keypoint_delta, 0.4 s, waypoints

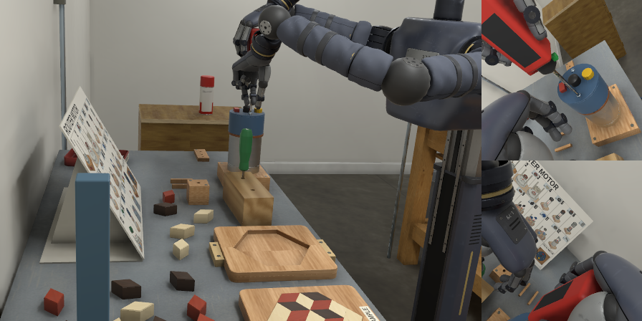R 46 151 1473, -3 100 1, -92 -2 -38, 34, tips 24 21 124, 20 72 126, 4 69 125, -13 65 121, -28 67 109. L 50 251 1377, 0 100 0, 40 0 -91, 29, tips 15 -25 125, 24 -69 126, 6 -69 126, -10 -40 66, -21 -39 60. Base. Camera 509, 2 28 96, 100 -7 0

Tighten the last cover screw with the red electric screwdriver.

R498507500488500495517501507t499540484i500476492m501488496r501496499l500500500 L499500500498501504502501496t500500500i500500500r500500500l501500500 B500500500
